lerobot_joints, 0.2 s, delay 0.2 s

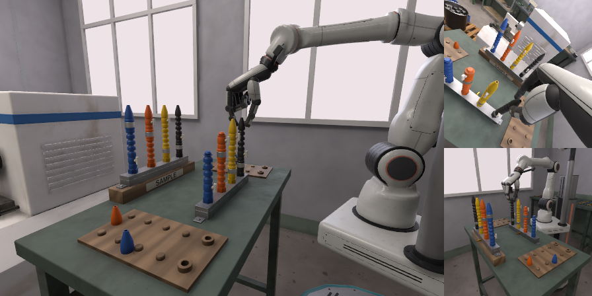R joints -30 -20 112 -16 59 -16, 448 253 1049, 0 0 -100, 86 50 0, 8, tips 21 46 176, 22 88 178, 9 63 89, -14 60 80, -31 60 72. Torso joints 352. Base. Camera -70 804 1108, 73 -65 -20, -66 -75 1
{"j1.pos": -30.4, "j2.pos": -19.7, "j3.pos": 112.1, "j4.pos": -15.8, "j5.pos": 59.2, "j6.pos": -15.6, "grip.pos": 6, "thumb_x.pos": 20.9, "thumb_y.pos": 46.2, "thumb_z.pos": 176.3, "index_x.pos": 22.0, "index_y.pos": 87.9, "index_z.pos": 178.0, "middle_x.pos": 9.5, "middle_y.pos": 63.2, "middle_z.pos": 89.4, "ring_x.pos": -14.4, "ring_y.pos": 60.2, "ring_z.pos": 79.9, "little_x.pos": -31.2, "little_y.pos": 59.6, "little_z.pos": 72.1, "t1.pos": 351.6, "forward.pos": 0.0, "left.pos": 0.0, "turn_left.pos": 0.0}

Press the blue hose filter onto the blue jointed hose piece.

{"j1.pos": -27.6, "j2.pos": -17.8, "j3.pos": 103.9, "j4.pos": -16.2, "j5.pos": 66.8, "j6.pos": -21.2, "grip.pos": 12, "thumb_x.pos": 20.8, "thumb_y.pos": 41.9, "thumb_z.pos": 176.3, "index_x.pos": 20.9, "index_y.pos": 90.9, "index_z.pos": 178.0, "middle_x.pos": 9.4, "middle_y.pos": 62.2, "middle_z.pos": 95.4, "ring_x.pos": -14.4, "ring_y.pos": 57.2, "ring_z.pos": 88.9, "little_x.pos": -31.2, "little_y.pos": 57.6, "little_z.pos": 76.1, "t1.pos": 351.6, "forward.pos": 0.1, "left.pos": 0.0, "turn_left.pos": 0.0}
